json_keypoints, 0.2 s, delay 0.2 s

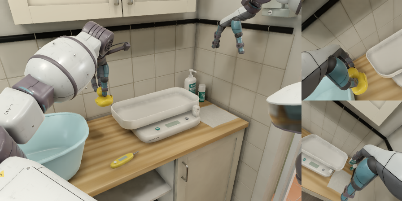R 718 -394 420, 0 0 -100, 100 0 0, 119, tips 21 -14 152, 30 130 154, 6 130 155. L 877 139 291, 1 0 -100, -100 1 -1, 41, tips 22 -25 153, 30 -87 155, 6 -85 154. Camera 82 358 625, 78 -44 -44, -50 -86 -3
{"right": {"points": [717.7, -393.9, 539.8, 648.2, -393.7, 419.8, 787.2, -393.8, 419.8], "thumb": [21.3, -13.5, 151.9], "index": [30.0, 129.6, 153.6], "middle": [5.7, 130.2, 154.5]}, "left": {"points": [876.0, 139.5, 411.1, 846.8, 139.6, 290.8, 907.5, 139.1, 291.4], "thumb": [22.3, -25.0, 153.1], "index": [30.1, -86.8, 155.0], "middle": [5.9, -85.4, 154.3]}}

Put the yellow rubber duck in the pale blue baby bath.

{"right": {"points": [717.4, -393.6, 540.0, 647.9, -393.6, 420.0, 786.9, -393.7, 420.0]}, "left": {"points": [865.3, 240.9, 412.5, 842.7, 241.1, 292.4, 888.9, 240.8, 292.6], "thumb": [23.5, -34.8, 151.4], "index": [29.6, -80.1, 153.1], "middle": [6.1, -83.2, 154.1]}}
